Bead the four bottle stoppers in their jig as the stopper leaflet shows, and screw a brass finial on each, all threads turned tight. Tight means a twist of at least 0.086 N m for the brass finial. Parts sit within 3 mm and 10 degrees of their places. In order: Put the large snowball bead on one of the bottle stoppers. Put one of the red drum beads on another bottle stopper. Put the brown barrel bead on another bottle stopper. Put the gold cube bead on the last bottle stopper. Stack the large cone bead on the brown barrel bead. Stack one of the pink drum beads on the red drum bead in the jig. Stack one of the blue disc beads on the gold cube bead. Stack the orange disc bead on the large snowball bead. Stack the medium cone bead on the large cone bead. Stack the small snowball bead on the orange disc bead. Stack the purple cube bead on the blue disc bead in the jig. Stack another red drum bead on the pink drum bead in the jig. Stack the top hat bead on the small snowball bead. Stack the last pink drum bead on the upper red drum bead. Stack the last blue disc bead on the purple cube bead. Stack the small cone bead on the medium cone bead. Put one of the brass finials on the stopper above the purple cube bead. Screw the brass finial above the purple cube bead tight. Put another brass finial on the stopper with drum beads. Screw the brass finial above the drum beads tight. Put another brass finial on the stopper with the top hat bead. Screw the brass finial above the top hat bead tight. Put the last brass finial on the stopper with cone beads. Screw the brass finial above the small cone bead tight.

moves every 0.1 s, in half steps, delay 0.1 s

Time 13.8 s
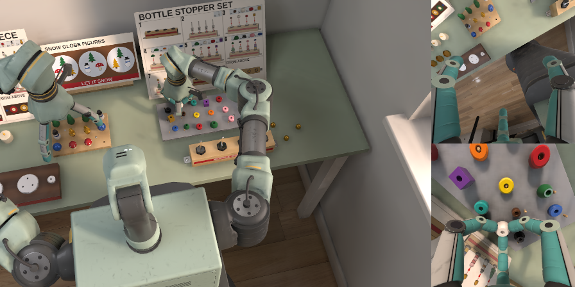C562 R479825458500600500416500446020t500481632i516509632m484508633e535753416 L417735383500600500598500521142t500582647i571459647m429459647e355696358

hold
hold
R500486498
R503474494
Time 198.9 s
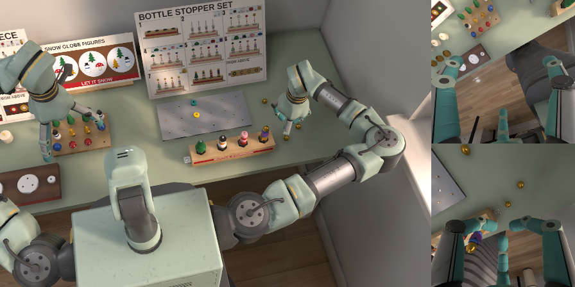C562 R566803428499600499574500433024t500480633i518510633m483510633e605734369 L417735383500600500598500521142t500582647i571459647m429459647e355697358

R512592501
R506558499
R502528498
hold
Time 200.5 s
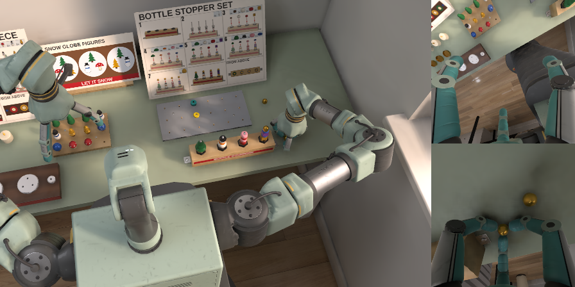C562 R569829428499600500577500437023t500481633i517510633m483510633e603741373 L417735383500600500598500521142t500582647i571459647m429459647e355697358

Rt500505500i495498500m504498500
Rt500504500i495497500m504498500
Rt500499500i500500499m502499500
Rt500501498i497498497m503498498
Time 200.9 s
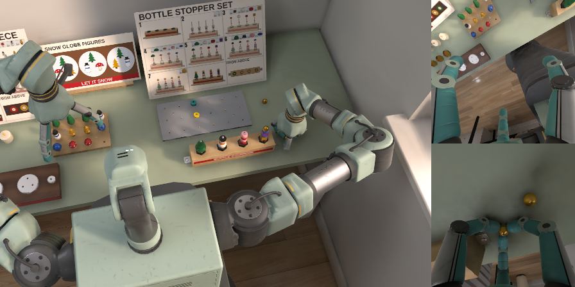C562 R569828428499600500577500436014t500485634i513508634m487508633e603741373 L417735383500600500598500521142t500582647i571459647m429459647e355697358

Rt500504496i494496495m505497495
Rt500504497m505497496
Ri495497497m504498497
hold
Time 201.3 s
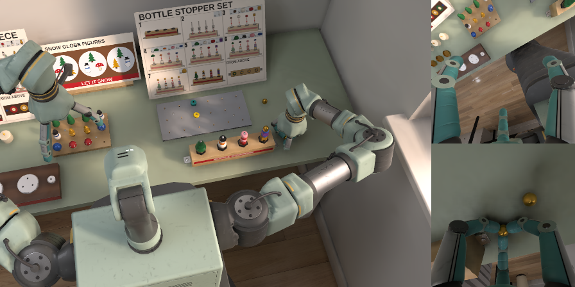C562 R569829428499600500577500436013t500485632i513508632m487507632e603741373 L417735383500600500598500521142t500582647i571459647m429459647e355697358

hold
R498480498
R498460498502500498500
R496428498
R492400495
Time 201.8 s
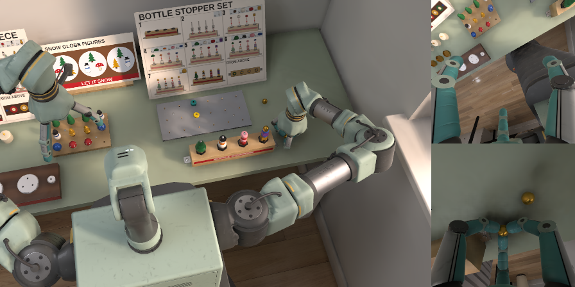C562 R569826428500600500577500436013t500485632i513508632m487507632e603740372 L417735383500600500598500521142t500582647i571459647m429459647e355697358

R481376494
R469368489500498500500e504462496 Le500500500
R457382486498488500500t500504498i495496497m505498497
R448404484498472500500m506497497
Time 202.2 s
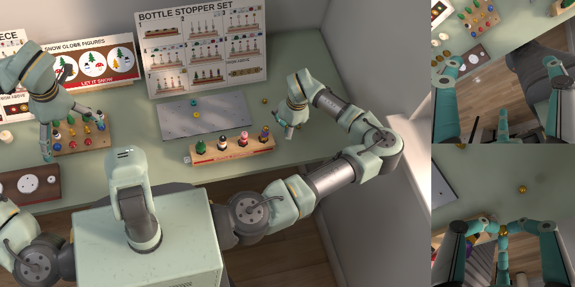C562 R566807427500600501578501437013t500485632i513508632m487507632e605736369 L417735383500600500598500521142t500582647i571459647m429459647e355697358

R450434484498438500500t500505497i494495496m506497496
R455454486500406500500t500504498i495496497m505497497
R459470488500382500500t500503499i496497498m504498498
R461480487500372500500t500504498i495497497m504498497
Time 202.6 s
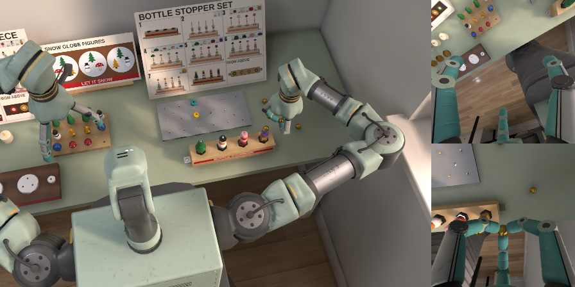C562 R559796425500600500595500467013t500485632i513507632m488507632e604732371 L417735383500600500598500521142t500582647i571459647m429459647e355696358

R461486487500370500500i494496496m505497496
R459488488500368500500t500505497i493496496m506497496
R455490486500368500500
R446492485500368500500e480480530
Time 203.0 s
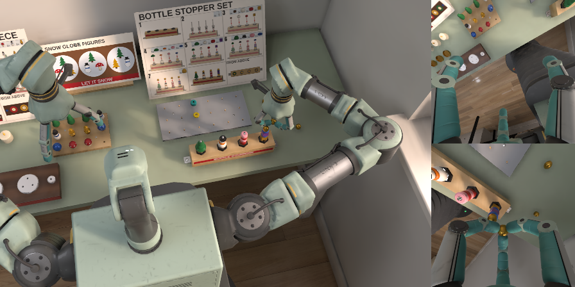C562 R553794424500600500592500538013t500485632i513507632m488507631e603730373 L417735383500600500598500521142t500582647i571459647m429459647e355696358

R440494481500370500500i494496496
R436496479500370500500
R434496480500368500500
R434496480500368500500
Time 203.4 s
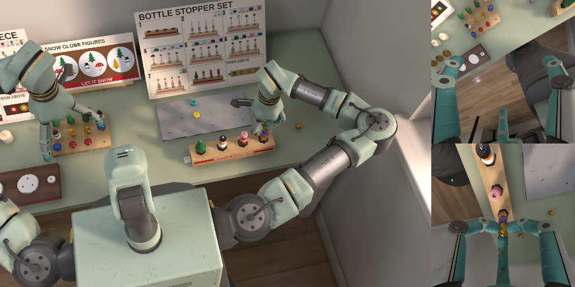C562 R543794421500600500543500590013t500485632i513507632m488507631e600728378 L417735383500600500598500521142t500582647i571459647m429459647e355696358

R436496479500372500500
R440496483500382500500
R457496486500416500500
R477496492500452500500
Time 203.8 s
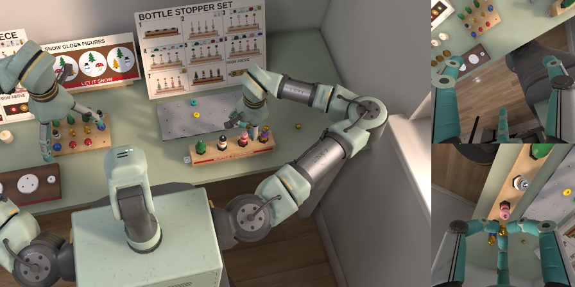C562 R533794418500600500475500597013t500485632i513507632m488507631e595725384 L417735383500600500598500521142t500582647i571459647m429459647e355696358

R492496495i495496497m504497498
Rt500503498i496497498m503498499
hold
Ri496497497
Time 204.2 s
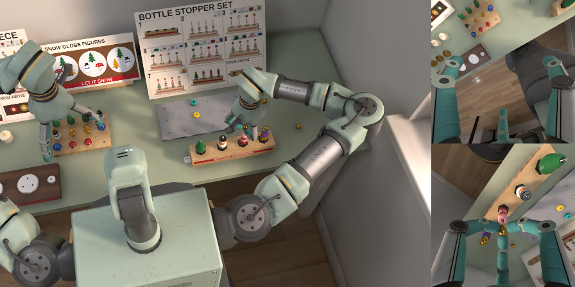C562 R532794418500600500462500592013t500485632i513507632m487507632e593724385 L417735383500600500598500521142t500582647i571459647m429459647e355696358

Rt500504498
hold
hold
R500512498
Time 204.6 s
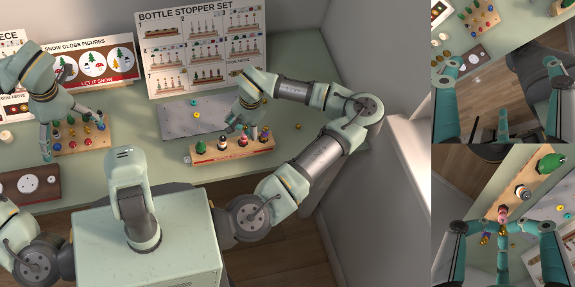C562 R531794418500600500462500592013t500485632i513507632m487507632e593724385 L417735383500600500598500521142t500582647i571459647m429459647e355696358

R502526498
R502532498
R502528498
R500520498
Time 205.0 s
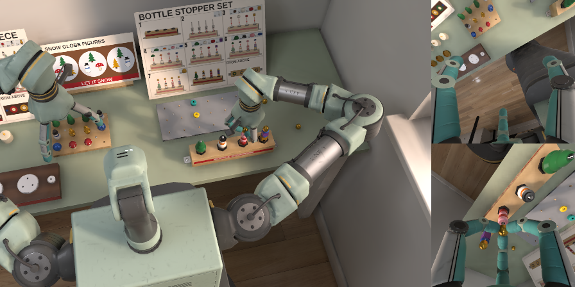C562 R532798418500600500462500592013t500485632i513507632m487507632e593726386 L417735383500600500598500521142t500582647i571459647m429459647e355696358

R498514498
R498506498
hold
hold
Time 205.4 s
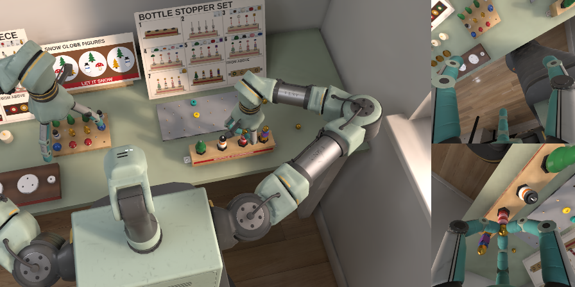C562 R532800418500600500462500592013t500485632i513507632m487507632e593727386 L417735383500600500598500521142t500582647i571459647m429459647e355696358

hold
hold
R500500498
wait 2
Ri496496497m504497497
Rt500504498i495495497m505497497
Ri494495496m505497496
Rt500505497
R500498498500508500500i493495495m506496496
R500498496500550500500t500504498i495496497m504497498e498498502
R498498498500598500500
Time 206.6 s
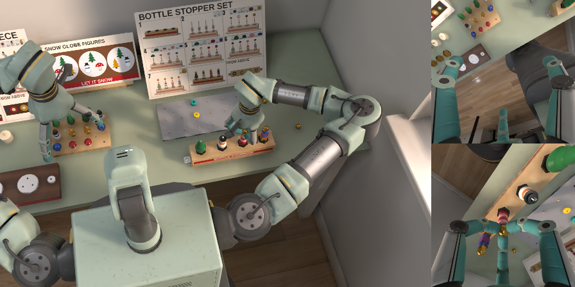C562 R532800418500600500462500593013t500485632i513507632m488507631e593727386 L417735383500600500598500521142t500582647i571459647m429459647e355696358

R498498498500636500500
R498498498500654500500i494496496m505497497
R498498498500658500500t500505497i493495495m506496496
R498498498502660500500i492495495
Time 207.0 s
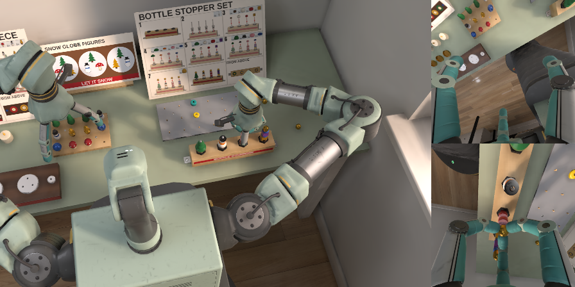C562 R532800418500600500523500597013t500485632i513507632m488507632e593728386 L417735383500600500598500521142t500582647i571459647m429459647e355696358

R498498498502660500500t500506496i492494494m507495495
R498498498500662500500t500506497
R498498500500662500500
R498498500500662500500e496512504
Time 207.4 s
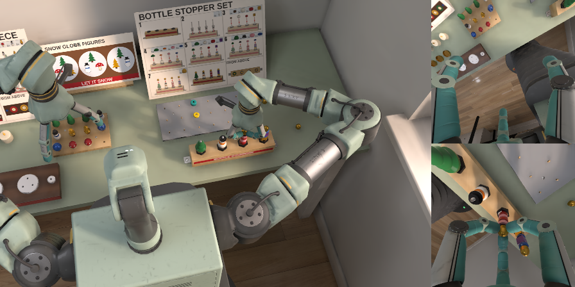C562 R532800418500600500590500543012t500486632i513507632m488507631e594732386 L417735383500600500598500521142t500582647i571459647m429459647e355696358

R500498500500660500500
R500498500500660500500
R500498500500660500500
R500498498500662500500
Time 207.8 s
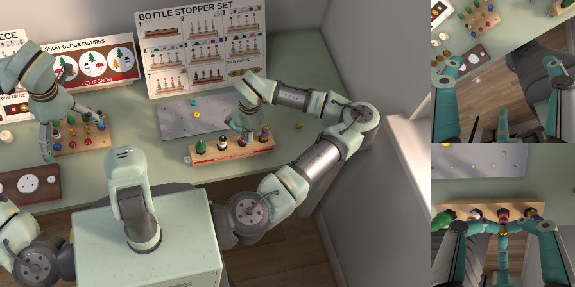C562 R531800418500600500590500457012t500486632i513507632m488507631e594734386 L417735383500600500598500521142t500582647i571459647m429459647e355697358

R500498498500662498500
R500498498500662498500
R500498498500660500500
R500498498500660500500
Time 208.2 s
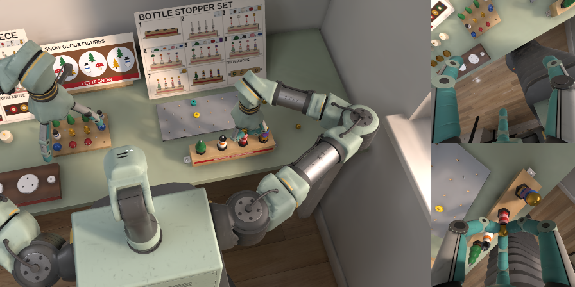C562 R532801418500600500522500403012t500486632i513507632m488506631e594738386 L417735383500600500598500521142t500582647i571459647m429459647e355696358

R502498498500660500500
R502498496500662500500
R500498496500662500500e496514502
R500498496500662500500
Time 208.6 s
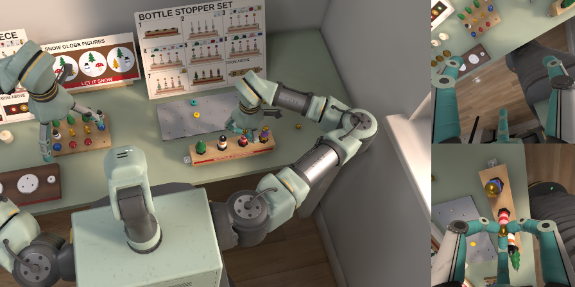C562 R532800418500600500438500421012t500486632i513507632m488507631e594741385 L417735383500600500598500521142t500582647i571459647m429459647e355696358

R500498496500660500500
R500498496500660500500
R498498496500660500500i491495494m506495496
R498498496500656500500
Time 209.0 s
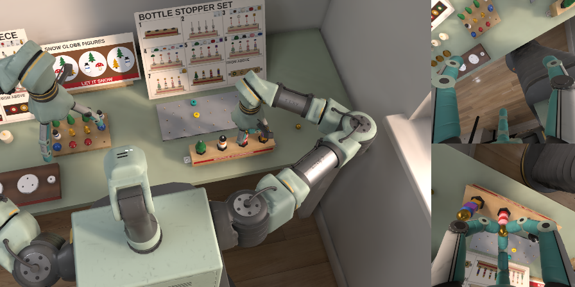C562 R532801418500600500400500499012t500486632i513507632m488506631e594744385 L417735383500600500598500521142t500582647i571459647m429459647e355696358

R498498496500630500500
R498498498500598500500
R500498498500572500500
R500498498500558500500t500505497i493496495m505497497e490542501
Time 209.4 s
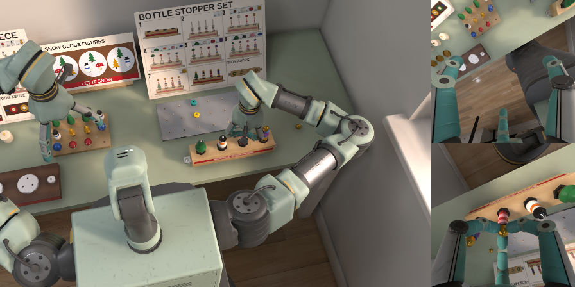C562 R532801418500600500427500569012t500486632i512507632m488506631e594748385 L417735383500600500598500521142t500582647i571459647m429459647e355696358

R500498498500554500500t500504498i495496496m504497498e482572500
R498498496500548500500t500503499i496497498m502498499e480584498
R498496498500526500500t500501500i499499500m501499500
R498494498500488500500t500499500i501500500m499500500
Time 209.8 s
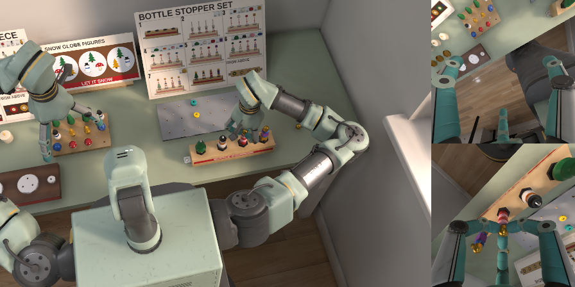C562 R532801418500600500452500588013t500485632i513507632m487506632e592756385 L417735383500600500598500521142t500582647i571459647m429459647e355696358

R500494498500432500500t500498499i502501499m498501499
R500496498500386500500t500498499m498501499
R500496498500358500500
R498496498500348500500t500499500
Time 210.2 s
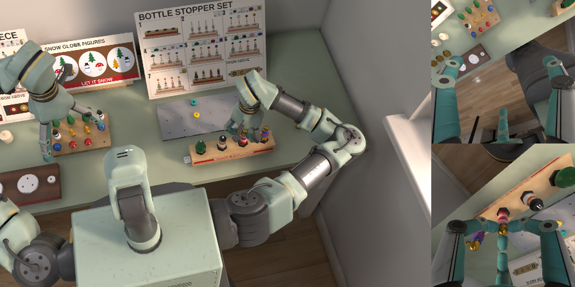C562 R532800418500600500433500574017t500483632i515508632m485507631e591757385 L417735383500600500598500521142t500582647i571459647m429459647e355696358

R498498498500344500500
R500498498500342500500
R500498498500342500500
R500496498500342500500
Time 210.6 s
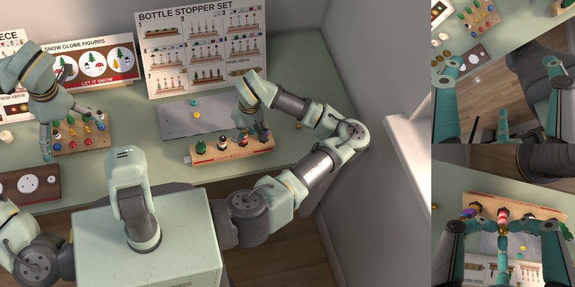C562 R532800418500600500400500498018t500482632i515508632m485508631e593752385 L417735383500600500598500521142t500582647i571459647m429459647e355696358

R498496498500342502500
R500496498500340502500
R500498498500342500500
R500498498500342500500
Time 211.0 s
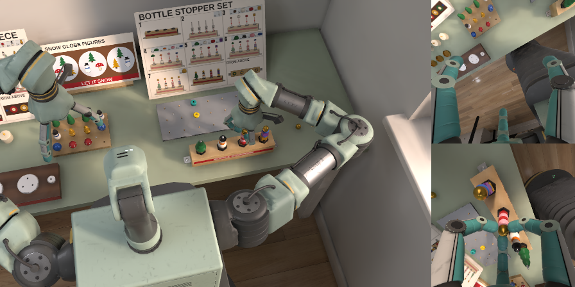C562 R532800418500600500438500421019t500482632i515508632m485508631e594747385 L417735383500600500598500521142t500582647i571459647m429459647e355696358

R498498498500342500500
R498496496500342500500
R500496496500342500500
R500496496502342500500
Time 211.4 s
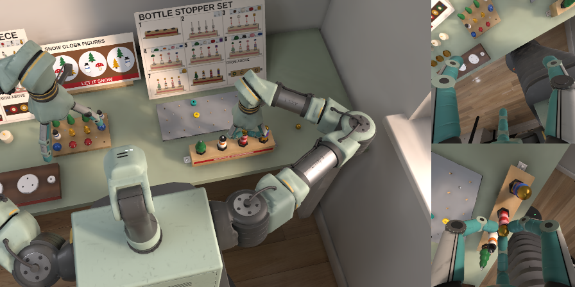C562 R532800418500600500521500402019t500482632i515508632m485508631e594743386 L417735383500600500598500521142t500582647i571459647m429459647e355696358

R500496498500340500500
R500498498500340500500
R500498498500342500500
R500498498500342500500
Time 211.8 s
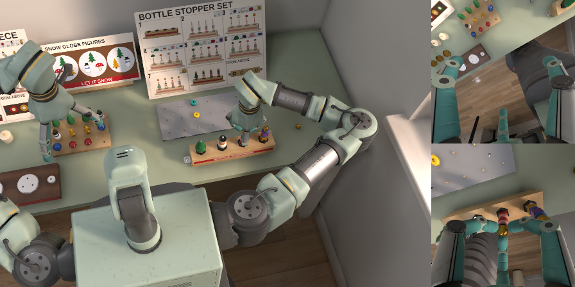C562 R532800418500600500589500454019t500482632i515508632m485508631e594740386 L417735383500600500598500521142t500582647i571459647m429459647e355696358

R498496498500342500500
R498496498500342500500
R498496498500342500500
R500498498500342500500i501501500
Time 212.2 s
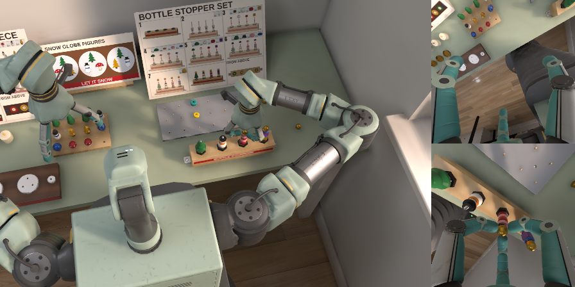C562 R532800418500600500592500539019t500482632i515508632m485508631e594737386 L417735383500600500598500521142t500582647i571459647m429459647e355696358

R500498498500340500500
R500498498500340500500i501501501m499501501
R500496498500342500500t500499501
R500496496500356500500t500504501i496498501m504499501
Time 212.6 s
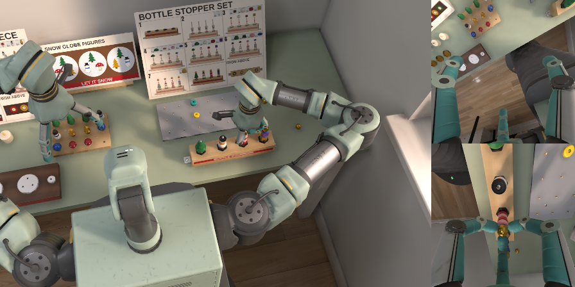C562 R532800418500600500528500596020t500482632i516509632m485508632e594734386 L417735383500600500598500521142t500582647i571459647m429459647e355696358

R498496498500400500500
Rt500505500i495497500m504498500
Rt500500499i499499499m501500499
Rt500502497i496497496m505498496
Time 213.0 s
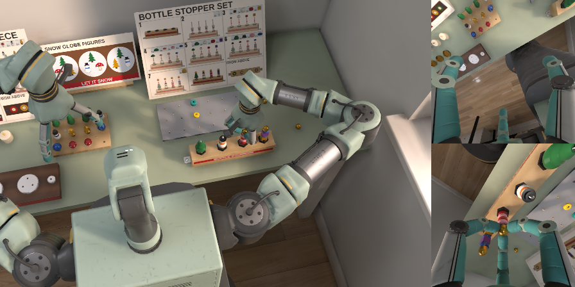C562 R532800418500600500465500594015t500485633i513508634m487507633e594732386 L417735383500600500598500521142t500582647i571459647m429459647e355696358

Rt500505496i493495494m508496494
Rt500507496i491494493m509495494
hold
Ri492495495
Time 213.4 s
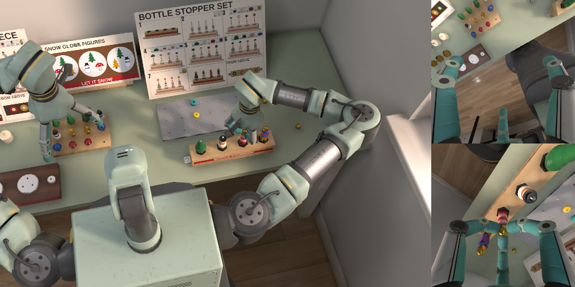C562 R532800418500600500463500593013t500486632i513507632m488507632e594733386 L417735383500600500598500521142t500582647i571459647m429459647e355696358

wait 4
R500494496
hold
hold
hold
R498496498500548500500
R498496498500598500500
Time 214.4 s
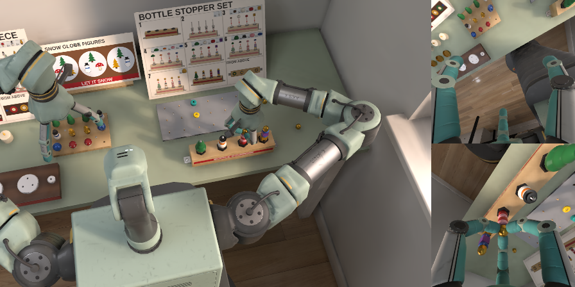C562 R532800418500600500463500593013t500486632i513507632m488507632e594732386 L417735383500600500598500521142t500582647i571459647m429459647e355696358

R500496498500640500500
R500496498500656500500
R500496498500660500500
R500496498500660500500e500510502
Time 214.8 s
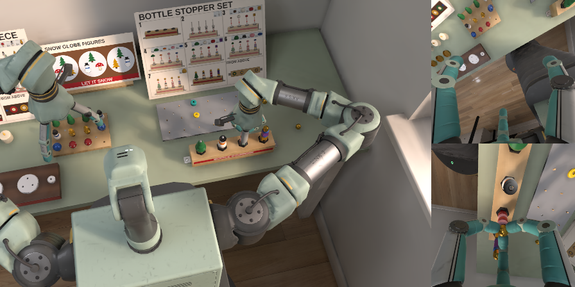C562 R532800418500600500524500597012t500485632i513507632m488507632e594735386 L417735383500600500598500521142t500582647i571459647m429459647e355696358

R500496498500660500500
R500496498500662500500
R498496496500662500500
R498496496500662500500
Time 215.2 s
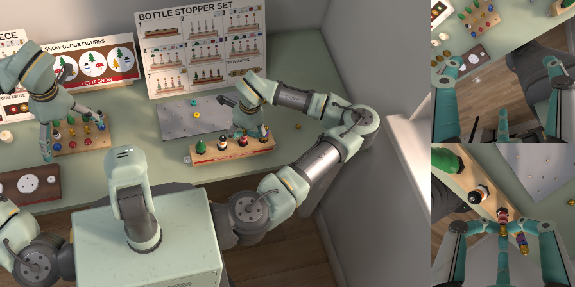C562 R532800418500600500591500542012t500485632i513507632m488507632e594737385 L417735383500600500598500521142t500582647i571459647m429459647e355696358

R498496496500660500500
R498496498500660500500
R498496498500660500500
R500498498500662500500i491497494m507494495
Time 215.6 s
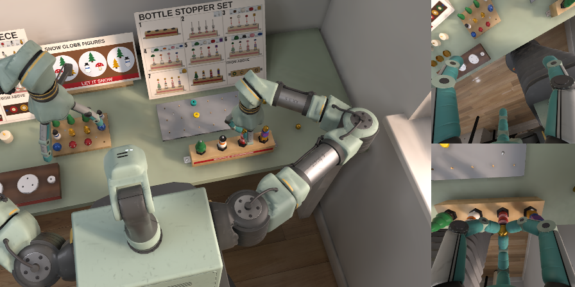C562 R532800418500600500590500455012t500485632i513507632m488507632e594740385 L417735383500600500598500521142t500582647i571459647m429459647e355696358

R498498498500662500500
R500496498500662500500
R498496498500660500500
R498496498500660500500
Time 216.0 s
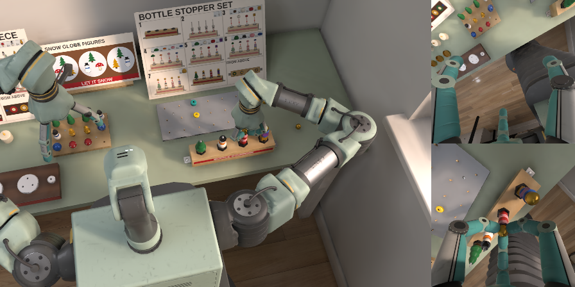C562 R532800418500600500521500402012t500485632i512508632m488507632e594744385 L417735383500600500598500521142t500582647i571459647m429459647e355696358

R498496498500660500500
R498496498500662500500
R500496496500662500500i493495496
R500496496500662500500
